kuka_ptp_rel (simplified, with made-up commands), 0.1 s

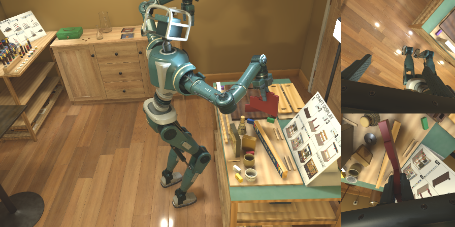R joints 127 86 -106 111 -99 111 -86, 367 -487 1090, 9 -30 -95, 96 28 0, 12. L joints -2 132 32 97 138 -107 27, 332 334 1274, 0 0 -100, 0 -100 0, 110. Torso joints 392. Base. Camera -564 -1525 2014, 28 75 -59, 91 -41 -9

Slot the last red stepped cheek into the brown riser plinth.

R: PTP_REL {A1 -0.06, A2 -0.01, A3 0.03, A4 -0.02, A5 -0.01, A6 -0.01, A7 0.00}
R: GRIP(6.7)
SET_base({forward 0.1, left 0.0, turn_left 0.26})
